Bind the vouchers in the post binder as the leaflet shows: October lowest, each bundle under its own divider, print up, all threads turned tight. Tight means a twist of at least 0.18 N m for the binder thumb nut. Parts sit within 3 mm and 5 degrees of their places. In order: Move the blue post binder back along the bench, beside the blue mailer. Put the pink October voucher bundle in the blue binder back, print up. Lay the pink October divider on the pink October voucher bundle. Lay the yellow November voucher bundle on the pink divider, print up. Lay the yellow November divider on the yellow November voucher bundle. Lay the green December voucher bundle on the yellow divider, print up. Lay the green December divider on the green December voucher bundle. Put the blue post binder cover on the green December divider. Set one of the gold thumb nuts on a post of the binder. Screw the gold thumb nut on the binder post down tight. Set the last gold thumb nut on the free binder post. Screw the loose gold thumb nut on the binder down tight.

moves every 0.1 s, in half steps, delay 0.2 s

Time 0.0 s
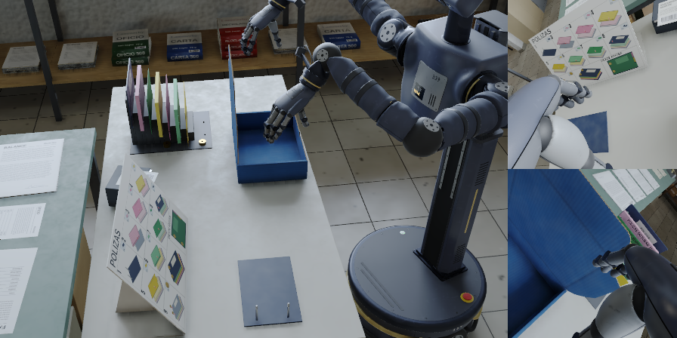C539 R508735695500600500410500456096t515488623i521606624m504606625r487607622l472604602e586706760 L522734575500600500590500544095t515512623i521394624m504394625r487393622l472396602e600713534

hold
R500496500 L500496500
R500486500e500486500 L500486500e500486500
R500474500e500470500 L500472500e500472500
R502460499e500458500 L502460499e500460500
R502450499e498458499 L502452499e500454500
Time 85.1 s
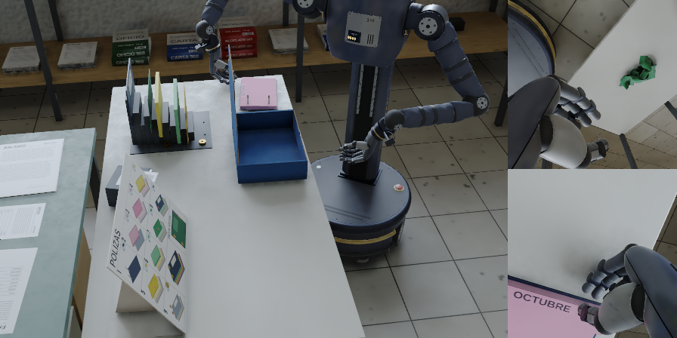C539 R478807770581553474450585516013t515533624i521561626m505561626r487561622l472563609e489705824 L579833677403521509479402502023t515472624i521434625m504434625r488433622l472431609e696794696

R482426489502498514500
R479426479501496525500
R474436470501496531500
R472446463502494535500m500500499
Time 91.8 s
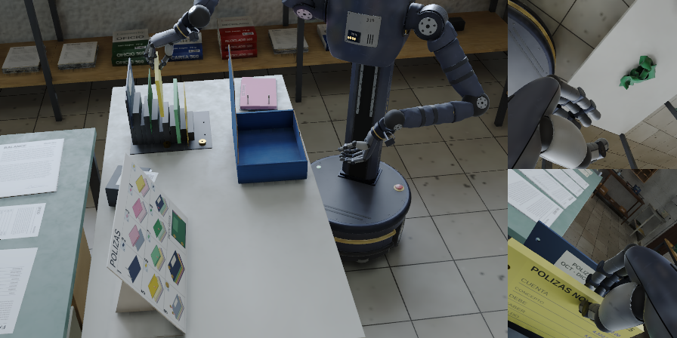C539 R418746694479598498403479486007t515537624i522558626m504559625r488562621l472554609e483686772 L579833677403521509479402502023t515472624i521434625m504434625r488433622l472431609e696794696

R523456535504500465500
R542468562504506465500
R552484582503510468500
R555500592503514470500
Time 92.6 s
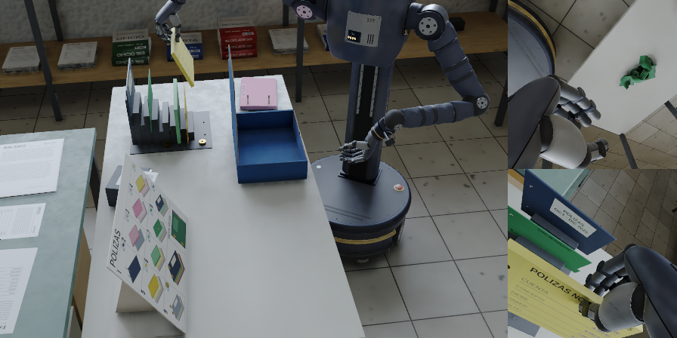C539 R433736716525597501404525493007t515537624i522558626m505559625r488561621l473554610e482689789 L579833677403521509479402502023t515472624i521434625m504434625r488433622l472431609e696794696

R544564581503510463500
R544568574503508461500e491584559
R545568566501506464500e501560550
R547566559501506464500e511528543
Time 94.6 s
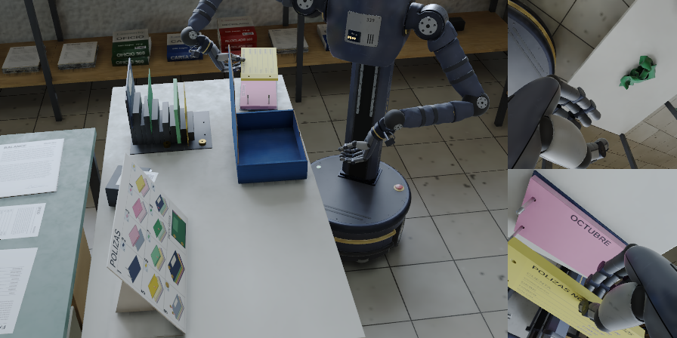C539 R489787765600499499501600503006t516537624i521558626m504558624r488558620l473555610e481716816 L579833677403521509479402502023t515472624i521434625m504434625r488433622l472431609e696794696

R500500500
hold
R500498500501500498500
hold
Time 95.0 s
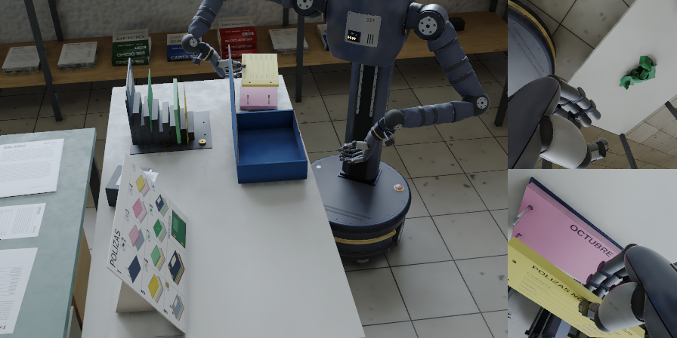C539 R489791763600499499501600503006t516537624i521558626m504558624r488558620l473555610e479719815 L579833677403521509479402502023t515472624i521434625m504434625r488433622l472431609e696794696

R498502494501502498500
R495510478501504498500
R493516464503504495500t502529486m500495498
R492520467503504495500
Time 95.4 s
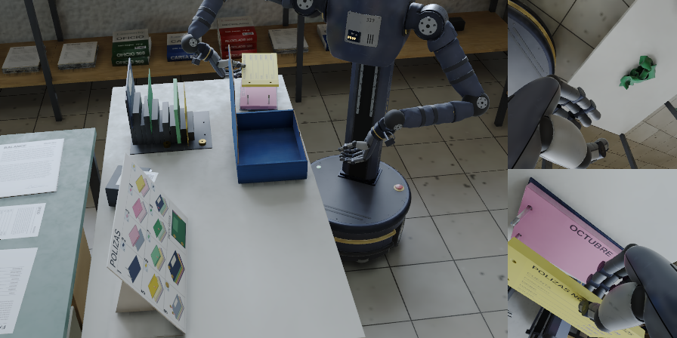C539 R489791763600498498502600504006t516537624i521558626m504558624r488558620l473555610e479720815 L579833677403521509479402502023t515472624i521434625m504434625r488433622l472431609e696794696

R495520476503502497500
hold
hold
hold
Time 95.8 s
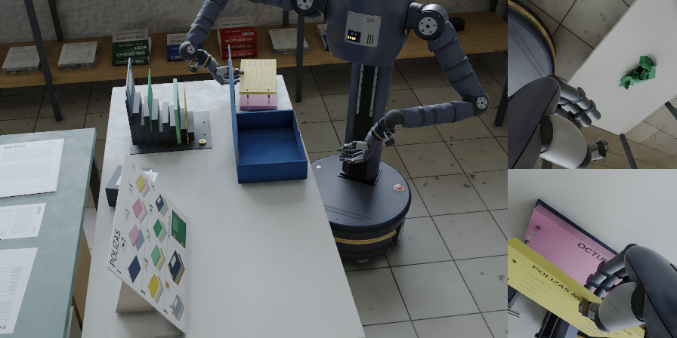C539 R487795756600496496505600506006t516537624i521558626m504558624r488558620l473555610e477727811 L579833677403521509479402502023t515472624i521434625m504434625r488433622l472431609e696794696

R500498500
R498500501500502500500
R498502501498502501500
R498506501499500502500t501529486
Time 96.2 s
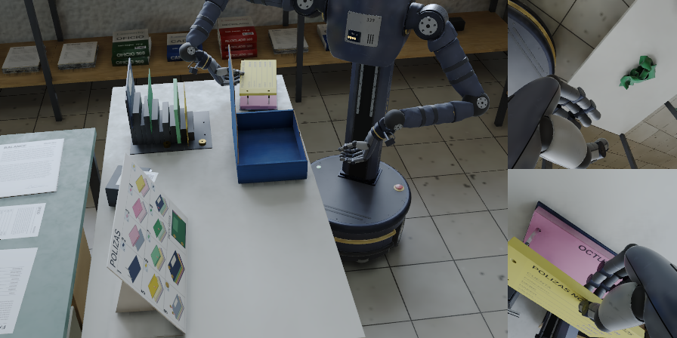C539 R487796756600496496505600506006t516537624i521558626m504558624r488558620l473555610e477728811 L579833677403521509479402502023t515472624i521434625m504434625r488433622l472431609e696794696

R498508499
R500510500
R502508501
R505506503
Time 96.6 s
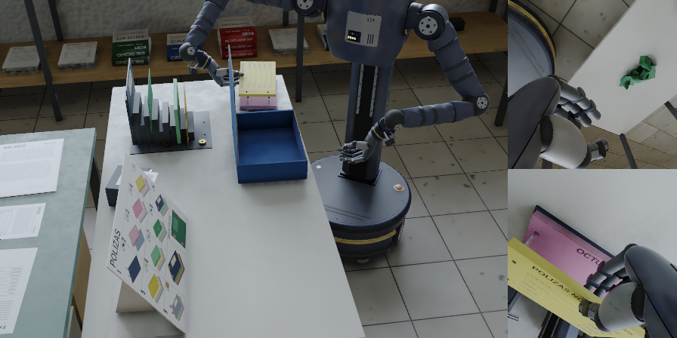C539 R487797756600497495503600506006t515537624i521558626m504558624r488558620l473555610e477728811 L579833677403521509479402502023t515472624i521434625m504434625r488433622l472431609e696794696

R504504499
R501504498
R499504498
R498504501
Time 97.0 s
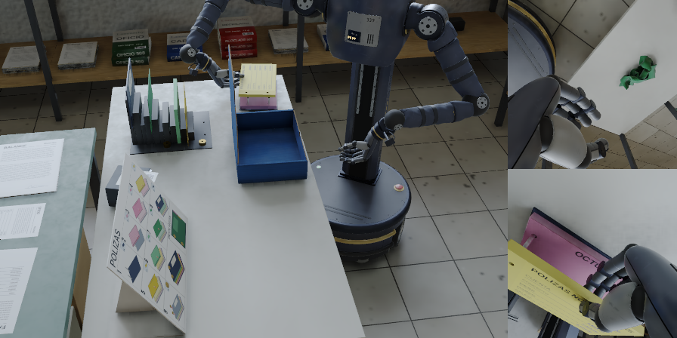C539 R487799756600497495503600506006t515537624i521558625m504558624r488559621l472555610e477729811 L579833677403521509479402502023t515472624i521434625m504434625r488433622l472431609e696794696

hold
hold
hold
hold
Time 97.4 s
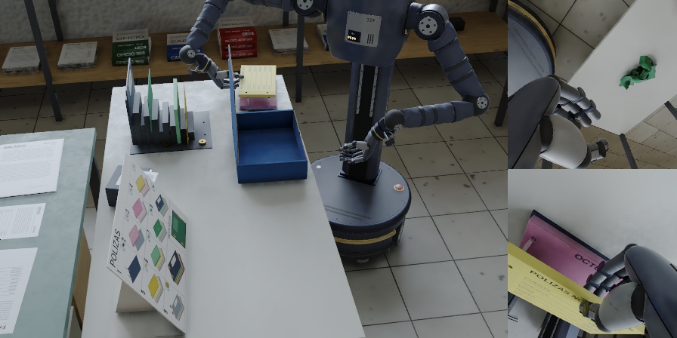C539 R487799756600497496503600506006t514537624i521557625m504558624r488559621l472556610e476729810 L579833677403521509479402502023t515472624i521434625m504434625r488433622l472431609e696794696

hold
R502498499
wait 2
R502492499506498498500
R502484499510498499500t503530486i499484494m500495499l500499499
R502482499512496498500
R502482499510496499500
hold
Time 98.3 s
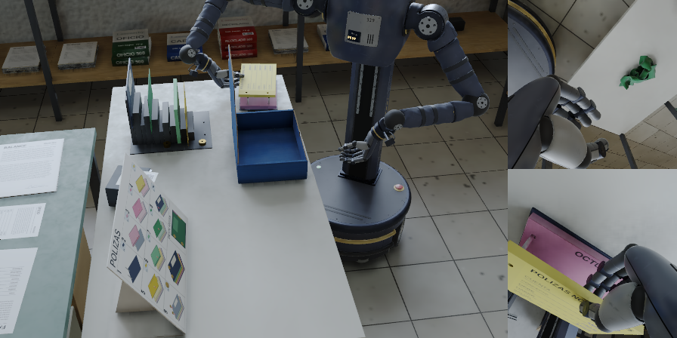C539 R487798756600497496503600509006t515537624i521558625m504559625r488559621l473555609e476729811 L579833677403521509479402502023t515472624i521434625m504434625r488433622l472431609e696794696

hold
hold
R498500499495500497500
R498504499491500497500
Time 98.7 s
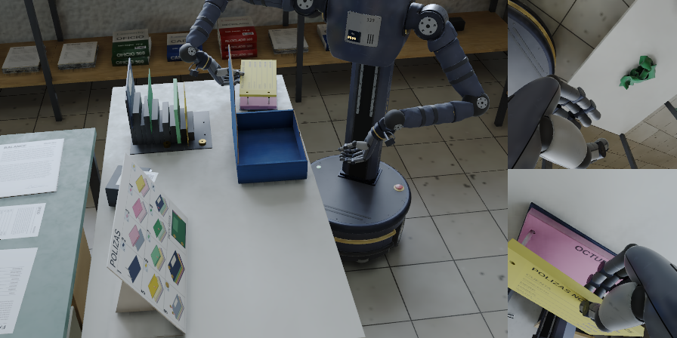C539 R487796756600498498503599514006t515537624i520558626m503559625r488559621l473555609e476729810 L579833677403521509479402502023t515472624i521434625m504434625r488433622l472431609e696794696

R498506499
R496506501
R497504503
R497504503
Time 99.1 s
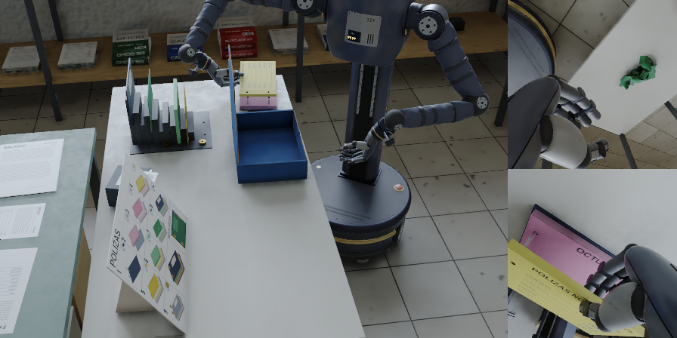C539 R487797755600496498504599510006t515537624i520558626m503559625r488559621l473555609e476730810 L579833677403521509479402502023t515472624i521434625m504434625r488433622l472431609e696794696

R498504499
R501504496
R505504496
R508504500
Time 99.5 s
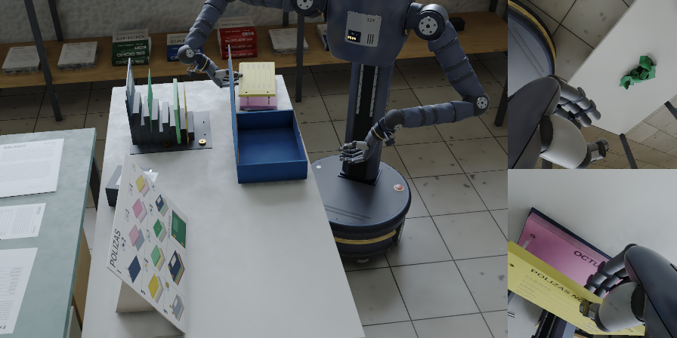C539 R486798756600496498504599510006t514537624i520558626m503559625r488559621l473555609e476731810 L579833677403521509479402502023t515472624i521434625m504434625r488433622l472431609e696794696

R507502502
R504502505
R501502504
R498504501
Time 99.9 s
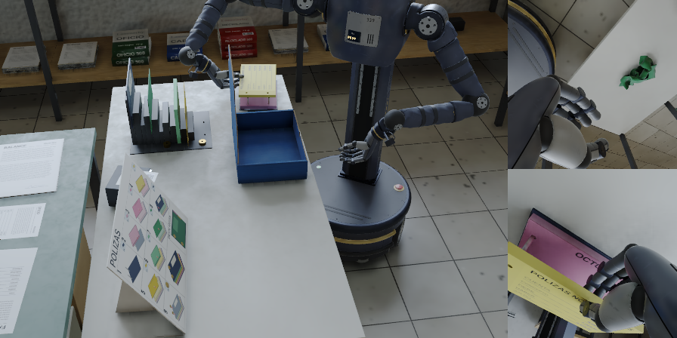C539 R487799755600496498504599510006t514537624i520558626m503559625r487559621l472556609e476731810 L579833677403521509479402502023t515472624i521434625m504434625r488433622l472431609e696794696

hold
hold
hold
R502492499504498501500
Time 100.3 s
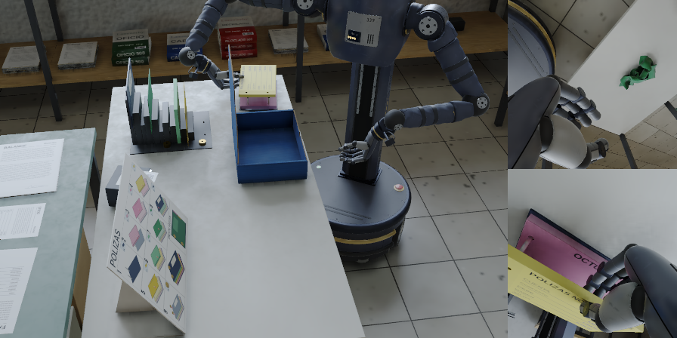C539 R487799756600496498504599510007t514536624i520557625m503559625r487560621l472556609e476731809 L579833677403521509479402502023t515472624i521434625m504434625r488433622l472431609e696794696

R502484499511498501500
R502480499512498498500
R502484499510498499500
R501490498
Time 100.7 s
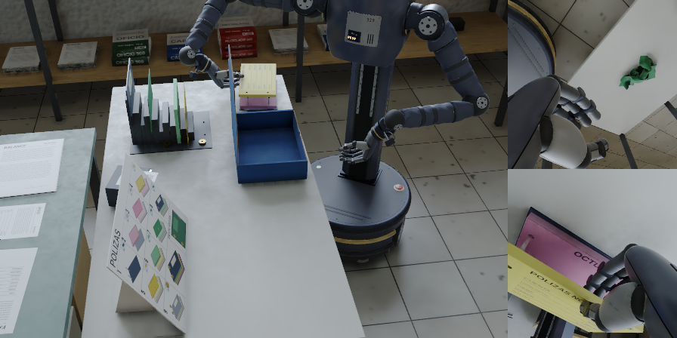C539 R487798756600497499503599513006t514537624i520557626m503559625r487560621l472555609e476731810 L579833677403521509479402502023t515472624i521434625m504434625r488433622l472431609e696794696

hold
hold
hold
R501502502495500497500
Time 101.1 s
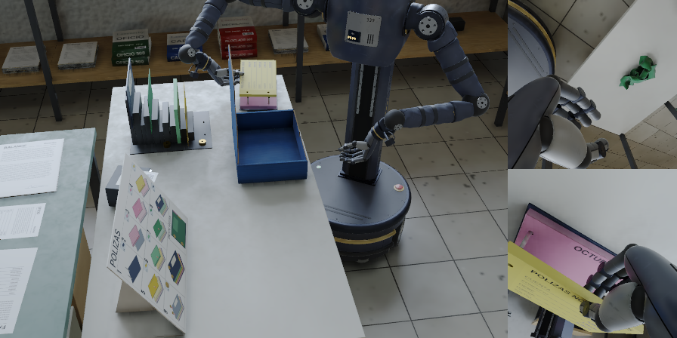C539 R487796755600497500503598517006t514537624i520558626m503559625r487559621l472554609e476731810 L579833677403521509479402502023t515472624i521434625m504434625r488433622l472431609e696794696

R501504502492500494500
R501506502
R502508501
R504506501t505530486
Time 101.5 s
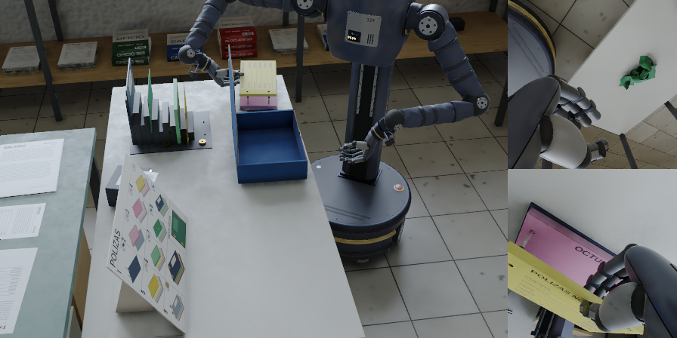C539 R487796756600495500505599514006t514537624i520558626m503559625r487559621l472554609e476731809 L579833677403521509479402502023t515472624i521434625m504434625r488433622l472431609e696794696

R506502500
R504502499
R501504498
R497504497
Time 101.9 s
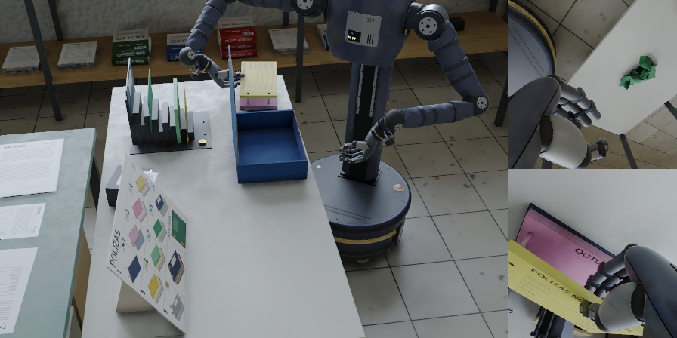C539 R488798756600495500505599514006t515537624i520558626m503559625r488559621l472554609e476732809 L579833677403521509479402502023t515472624i521434625m504434625r488433622l472431609e696794696

R494502500
R494502502
R497502505
R499502504
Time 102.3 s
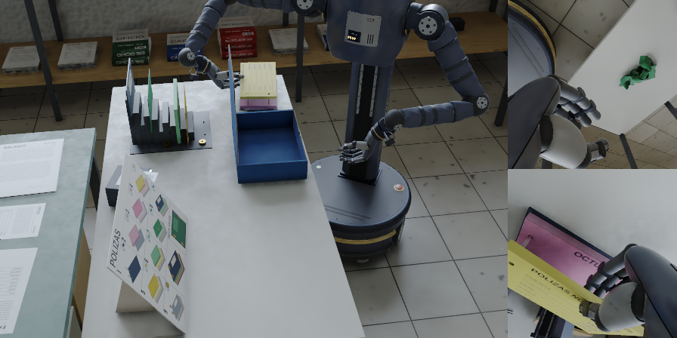C539 R487799755600495500505599514006t515537624i520558626m503558625r488559621l472554609e476733809 L579833677403521509479402502023t515472624i521434625m504434625r488433622l472431609e696794696

R500502500
R502502499
hold
hold
